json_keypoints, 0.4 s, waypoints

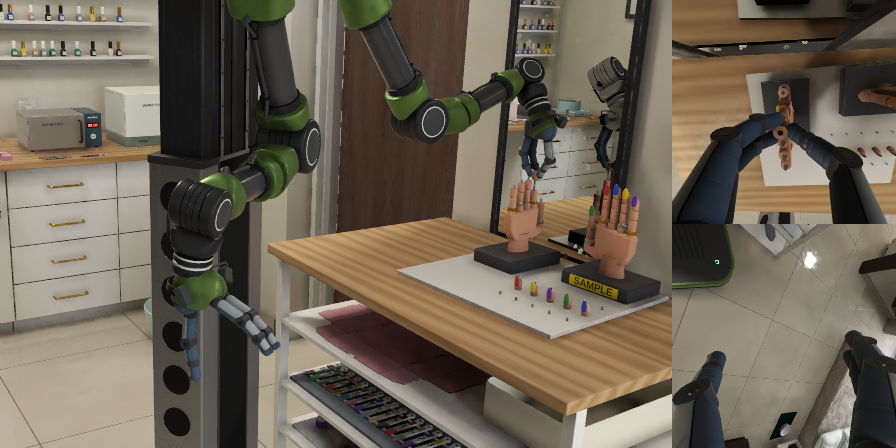R 142 -371 102, 50 0 -87, 87 0 50, 126, tips 0 -75 146, 12 74 147, -12 74 147. L 426 653 243, 2 11 -99, 75 -66 -6, 4, tips 0 11 145, 12 -9 146, -12 -12 146. Base. Camera 708 -1375 637, -36 89 -27, 92 38 4
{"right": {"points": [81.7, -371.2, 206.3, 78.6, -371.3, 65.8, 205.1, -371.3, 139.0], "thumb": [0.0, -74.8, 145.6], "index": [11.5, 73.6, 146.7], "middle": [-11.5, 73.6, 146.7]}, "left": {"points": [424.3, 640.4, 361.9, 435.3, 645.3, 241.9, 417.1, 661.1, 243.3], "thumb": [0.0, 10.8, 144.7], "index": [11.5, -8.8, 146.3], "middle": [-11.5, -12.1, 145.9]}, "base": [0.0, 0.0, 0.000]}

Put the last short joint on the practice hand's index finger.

{"right": {"points": [81.9, -371.1, 206.3, 78.7, -371.2, 65.8, 205.2, -371.2, 139.0]}, "left": {"points": [423.8, 640.8, 340.0, 433.3, 647.1, 220.2, 418.2, 660.2, 221.3], "thumb": [0.0, -1.8, 139.2], "index": [11.5, 4.6, 140.5], "middle": [-11.5, 0.3, 140.3]}}
